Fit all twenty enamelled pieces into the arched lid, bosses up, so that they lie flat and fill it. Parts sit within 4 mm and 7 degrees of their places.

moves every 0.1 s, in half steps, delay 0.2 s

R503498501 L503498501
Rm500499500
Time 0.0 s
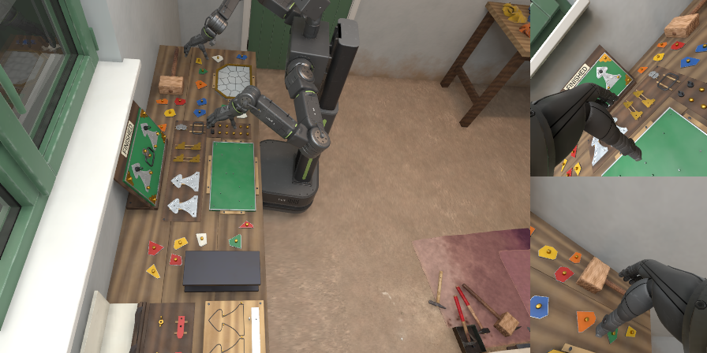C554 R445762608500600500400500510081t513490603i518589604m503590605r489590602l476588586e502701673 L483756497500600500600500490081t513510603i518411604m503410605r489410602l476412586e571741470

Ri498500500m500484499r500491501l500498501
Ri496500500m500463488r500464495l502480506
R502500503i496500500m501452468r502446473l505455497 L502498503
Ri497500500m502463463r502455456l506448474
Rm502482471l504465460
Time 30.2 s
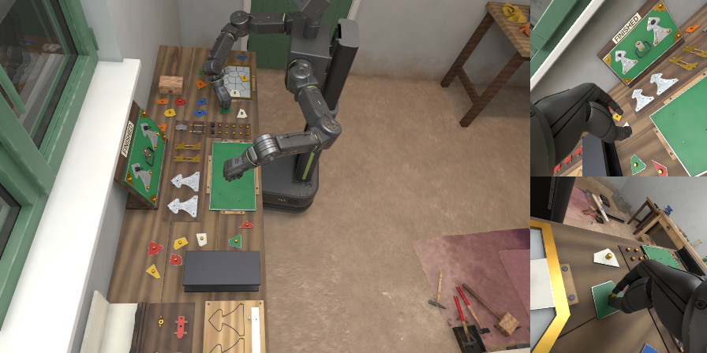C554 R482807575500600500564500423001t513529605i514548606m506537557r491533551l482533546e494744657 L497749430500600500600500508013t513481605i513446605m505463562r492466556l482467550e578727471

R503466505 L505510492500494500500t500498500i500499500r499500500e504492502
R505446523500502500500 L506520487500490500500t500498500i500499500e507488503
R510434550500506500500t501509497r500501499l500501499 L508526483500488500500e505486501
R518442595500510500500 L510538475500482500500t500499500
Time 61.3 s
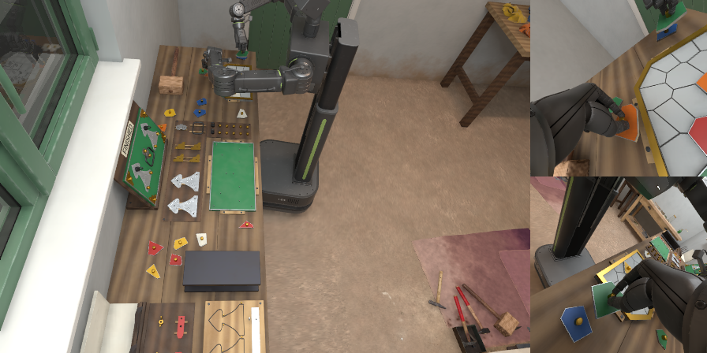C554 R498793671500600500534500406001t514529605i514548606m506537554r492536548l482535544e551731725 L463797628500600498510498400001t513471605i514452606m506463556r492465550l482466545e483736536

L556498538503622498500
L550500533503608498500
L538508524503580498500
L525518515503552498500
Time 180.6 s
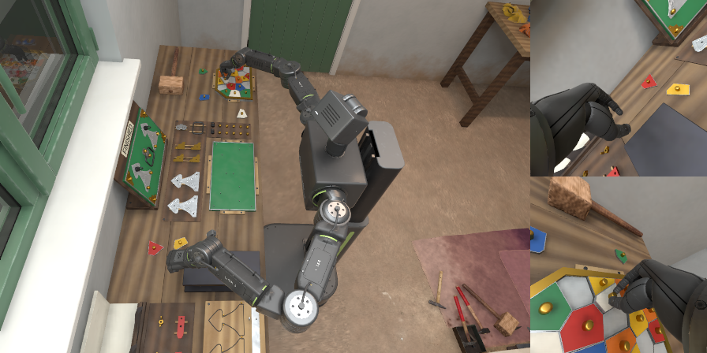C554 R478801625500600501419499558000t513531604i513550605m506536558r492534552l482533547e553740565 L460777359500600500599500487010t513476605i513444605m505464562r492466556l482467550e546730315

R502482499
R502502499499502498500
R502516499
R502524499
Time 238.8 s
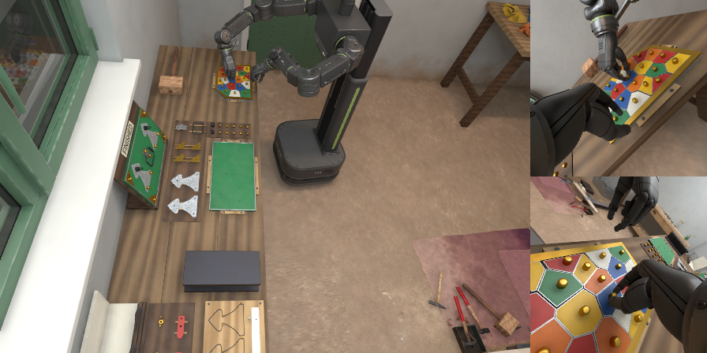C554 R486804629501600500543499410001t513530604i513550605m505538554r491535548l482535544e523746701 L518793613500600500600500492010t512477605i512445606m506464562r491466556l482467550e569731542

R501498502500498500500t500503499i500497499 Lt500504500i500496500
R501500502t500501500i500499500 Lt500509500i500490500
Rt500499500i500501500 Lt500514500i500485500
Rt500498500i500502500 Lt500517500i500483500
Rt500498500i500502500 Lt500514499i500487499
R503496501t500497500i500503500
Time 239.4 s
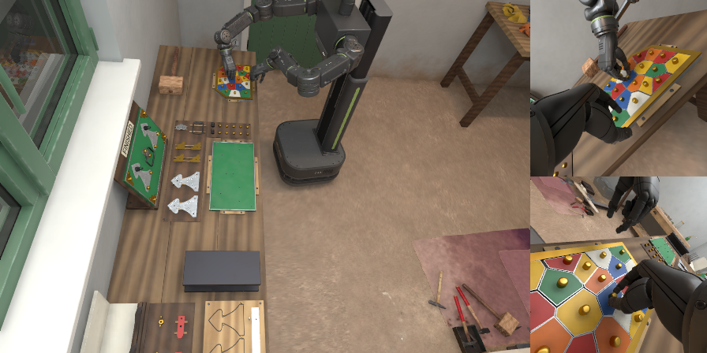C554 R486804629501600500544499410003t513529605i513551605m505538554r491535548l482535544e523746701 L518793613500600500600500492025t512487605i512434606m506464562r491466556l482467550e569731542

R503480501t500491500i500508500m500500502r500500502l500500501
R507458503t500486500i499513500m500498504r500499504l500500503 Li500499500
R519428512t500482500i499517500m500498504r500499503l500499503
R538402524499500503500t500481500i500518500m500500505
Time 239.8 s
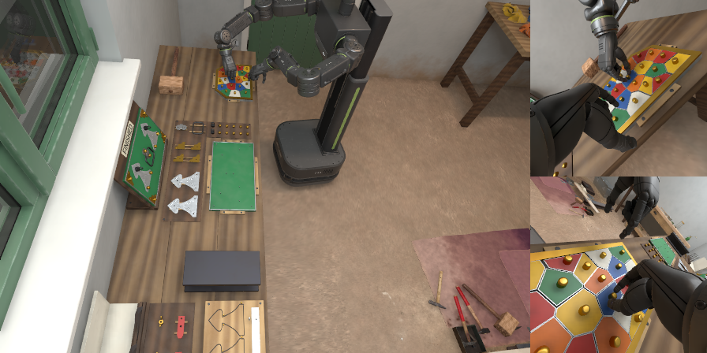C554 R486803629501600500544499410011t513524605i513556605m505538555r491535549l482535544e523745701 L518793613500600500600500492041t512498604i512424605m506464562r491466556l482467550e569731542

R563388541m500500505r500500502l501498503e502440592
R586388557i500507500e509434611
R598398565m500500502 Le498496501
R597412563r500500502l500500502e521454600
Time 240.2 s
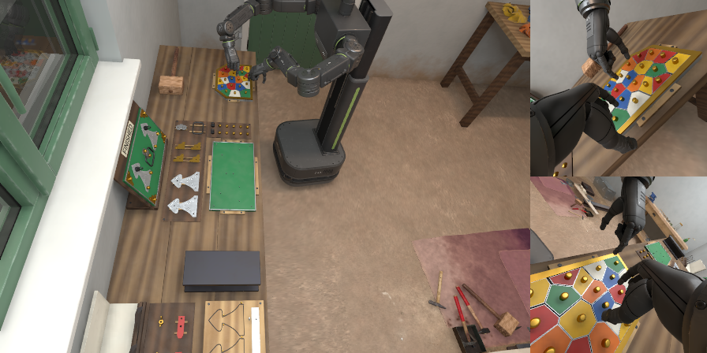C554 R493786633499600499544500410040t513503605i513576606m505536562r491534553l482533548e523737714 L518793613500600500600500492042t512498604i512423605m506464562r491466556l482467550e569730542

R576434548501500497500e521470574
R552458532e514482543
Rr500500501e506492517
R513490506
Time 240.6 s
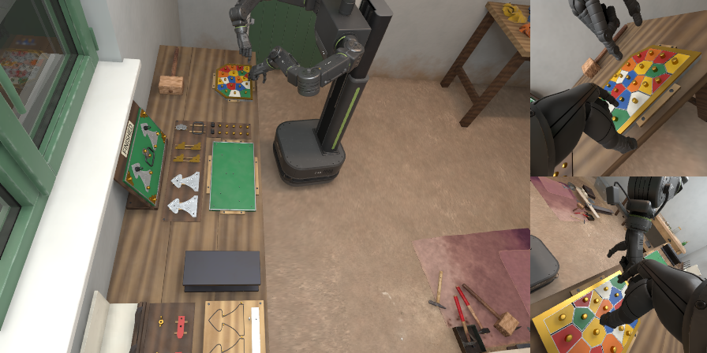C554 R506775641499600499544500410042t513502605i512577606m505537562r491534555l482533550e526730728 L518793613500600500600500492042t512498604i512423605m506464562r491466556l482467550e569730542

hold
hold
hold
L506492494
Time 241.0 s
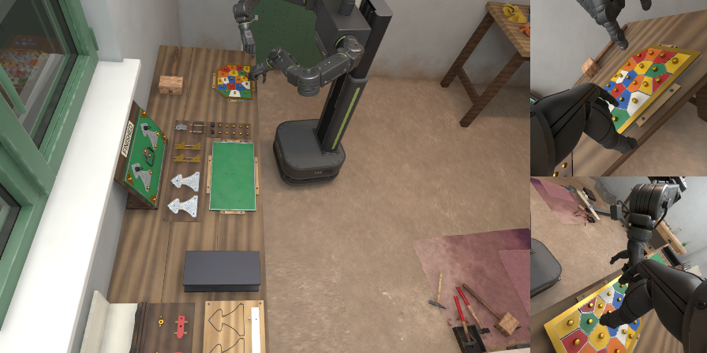C554 R507774642500600500544500410042t513502605i512577606m505537562r491534556l482533550e527730729 L518793613500600500600500492042t512498604i512423605m506464562r491466556l482467550e569730543

L513482483
L528456457
L546432432
L556412412
L560408407e620458432
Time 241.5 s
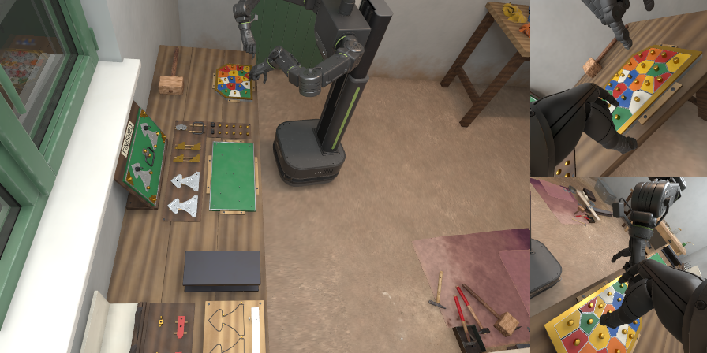C554 R507774642500600500544500410042t513502605i512577606m505537562r491534556l482533550e527730729 L520789610500600500600500492042t512498604i512423605m506464562r491466556l482467550e574727538

L550424425e603468447
L535448450e573480465
L519472474e537492484
Le516496492
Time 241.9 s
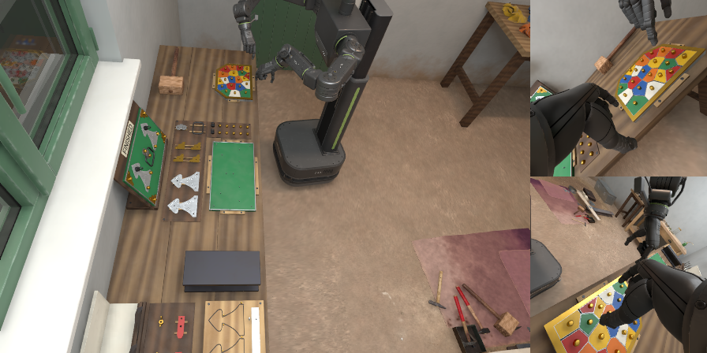C554 R508774642500600500544500410042t513502605i512577606m505537562r491534556l482533550e527730729 L528777596500600500600500492042t512498604i512423605m506464562r491466556l482467550e591722528

L505494497
hold
hold
hold
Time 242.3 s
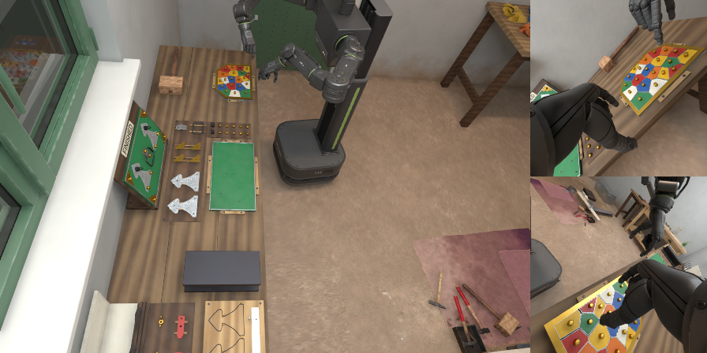C554 R507774642500600500544500410042t513502605i512577606m505537562r491534556l482533550e527730728 L530774594500600500600500492042t512498604i512423605m506464562r491466556l482467550e593722528

hold
hold
hold
hold
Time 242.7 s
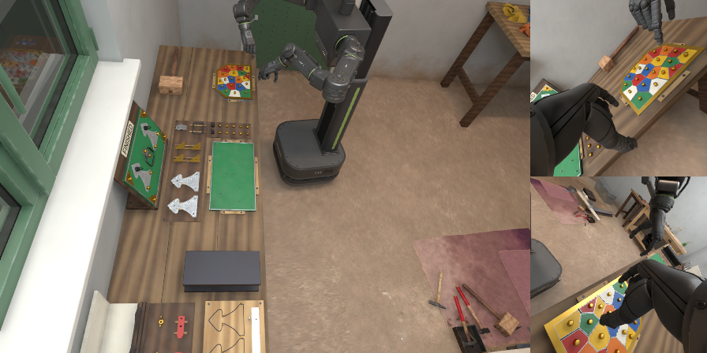C554 R507774642500600500544500410042t513502605i512577606m505537562r491534556l482533550e527730728 L530774594500600500600500492042t512498604i512423605m506464562r491466556l482467550e593722528

hold
hold
hold
hold
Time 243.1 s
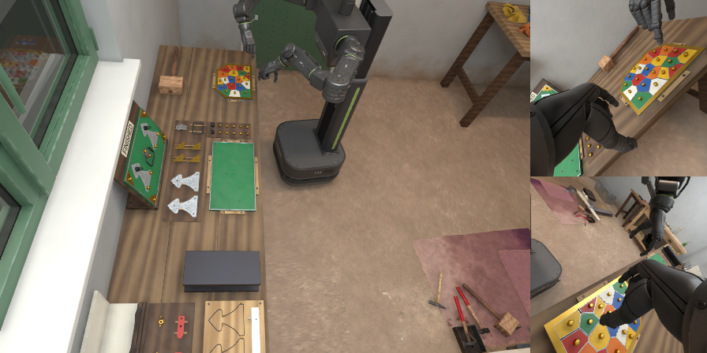C554 R507774642500600500544500410042t513502605i512577606m505537562r491534556l482533550e527730728 L530774594500600500600500492042t512498604i512423605m506464562r491466556l482467550e593722528

done
